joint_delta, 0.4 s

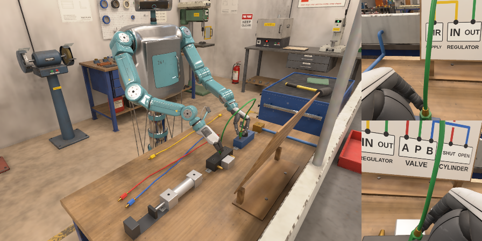R joints 41 18 -43 60 20 -40 69, 630 -163 80, 20 46 -86, 90 -44 -2, 3, tips 14 34 124, 16 59 126, 7 45 62. L joints 38 -2 -31 52 1 -36 74, 630 33 83, 25 -55 -79, -90 -44 3, 4, tips 14 -33 124, 16 -60 126, 6 -45 62. Torso joints 438. Base. Camera 1094 -918 653, -62 66 -44, 74 68 -2

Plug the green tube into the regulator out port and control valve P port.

R506479488484435479519497t500511497i502491497m500500501 L548501408456484450554496t501492498i501508498m500500500 B500500500
